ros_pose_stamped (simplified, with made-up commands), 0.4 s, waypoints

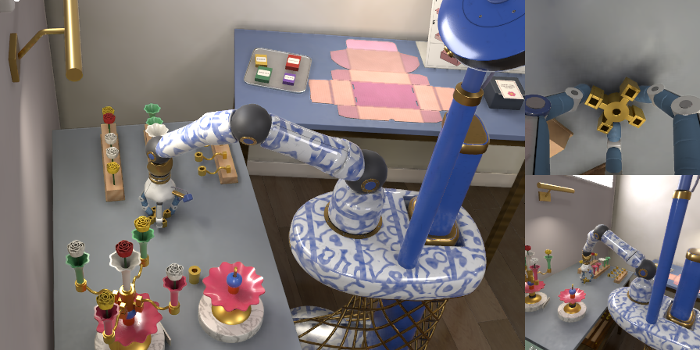R 587 -115 16, 0 0 -100, 85 53 0, 53, tips 0 -36 147, 29 18 146, -27 18 146. Base. Camera 499 1289 1489, -10 -73 -68, -99 5 10
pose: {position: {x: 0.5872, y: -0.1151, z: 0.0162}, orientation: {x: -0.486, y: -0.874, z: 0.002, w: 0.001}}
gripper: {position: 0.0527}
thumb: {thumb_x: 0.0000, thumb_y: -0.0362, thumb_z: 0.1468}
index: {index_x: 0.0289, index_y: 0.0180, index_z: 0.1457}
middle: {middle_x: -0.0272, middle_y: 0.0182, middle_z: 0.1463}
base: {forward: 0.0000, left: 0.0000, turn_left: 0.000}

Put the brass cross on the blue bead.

pose: {position: {x: 0.5867, y: -0.1145, z: 0.0260}, orientation: {x: -0.486, y: -0.874, z: 0.002, w: 0.001}}
gripper: {position: 0.0377}
thumb: {thumb_x: 0.0000, thumb_y: -0.0257, thumb_z: 0.1444}
index: {index_x: 0.0226, index_y: 0.0125, index_z: 0.1438}
middle: {middle_x: -0.0192, middle_y: 0.0082, middle_z: 0.1432}
base: {forward: 0.0000, left: 0.0001, turn_left: 0.000}
